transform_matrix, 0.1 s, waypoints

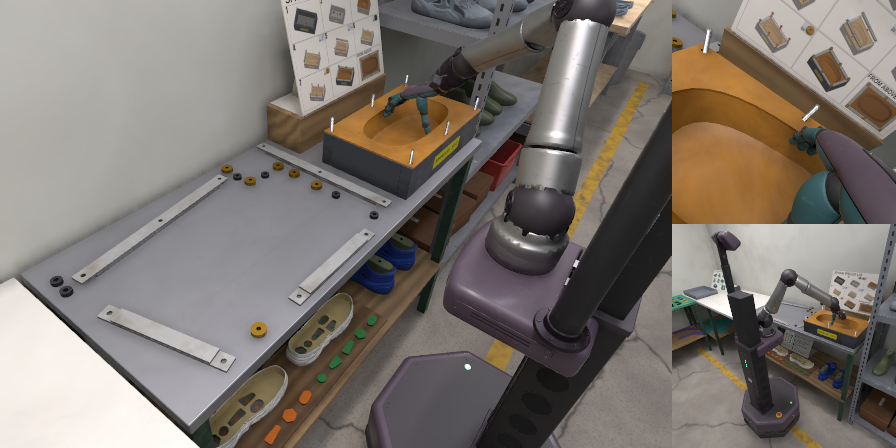R 497 -321 908, 2 7 -100, 100 -3 2, 96, tips 15 -20 119, 21 118 117, 4 119 118, -13 119 115, -28 113 96. Base. Camera 0 777 1509, 42 -65 -64, -81 -59 7
matrix: 0.030 0.999 0.024 0.497 0.997 -0.032 0.066 -0.321 0.067 0.022 -0.998 0.908; gripper: 0.096; thumb: 0.015 -0.020 0.119; index: 0.021 0.118 0.117; middle: 0.004 0.119 0.118; ring: -0.013 0.119 0.115; little: -0.028 0.113 0.096
base: 0.000 0.000 0.000

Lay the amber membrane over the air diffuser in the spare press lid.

matrix: 0.030 0.999 0.037 0.495 0.997 -0.032 0.073 -0.321 0.075 0.035 -0.997 0.908; thumb: 0.015 -0.009 0.124; index: 0.021 0.113 0.119; middle: 0.004 0.117 0.119; ring: -0.012 0.113 0.118; little: -0.028 0.111 0.098
